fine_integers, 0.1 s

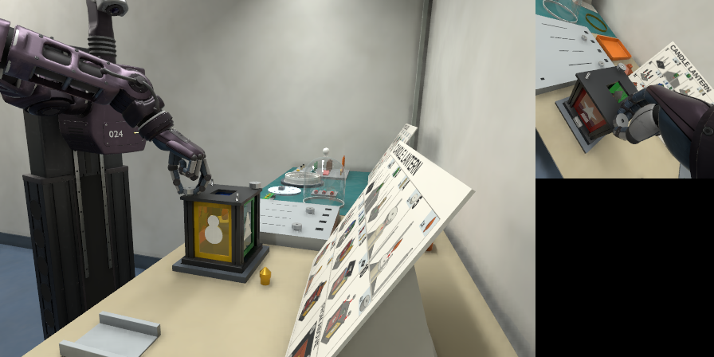R 437 -98 135, -2 1 -100, 82 58 -1, 17, tips 11 25 105, 21 55 105, 5 55 105, -8 34 48, -18 34 43. Base. Camera 900 -563 287, -51 84 -20, 85 52 2
43737,-9832,13528,-14304,-27673,39,1717,1138,2489,10453,2056,5461,10510,495,5472,10538,-790,3443,4809,-1761,3413,4332,0,0,0

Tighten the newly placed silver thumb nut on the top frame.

43914,-9821,13602,-20523,-23494,68,239,1359,3993,9973,1911,4772,10315,491,4716,10254,-839,3507,4742,-1709,3423,4379,-6,4,1
